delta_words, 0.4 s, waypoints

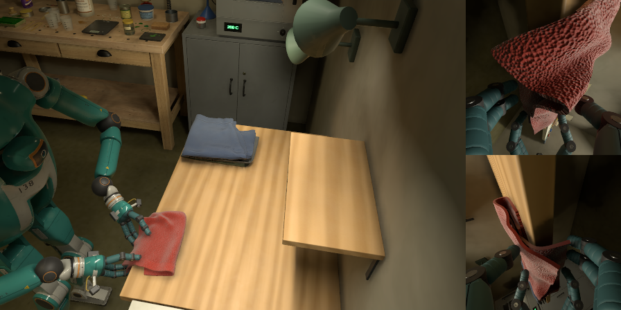R -293 991 589, 86 38 33, -43 90 8, 66, tips 0 -42 145, 12 41 146, -12 41 147. L -278 991 686, 68 39 -62, 43 -90 -10, 71, tips 0 45 146, 12 -44 146, -12 -44 147. Base. Camera 1783, 2 66 75, 100 -3 0

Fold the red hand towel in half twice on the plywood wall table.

R right 4 down 2 near 2 open 7t500496500i500504500m500504500 L right 4 down 3 near 1 open 7t500504500i500496500m500496500
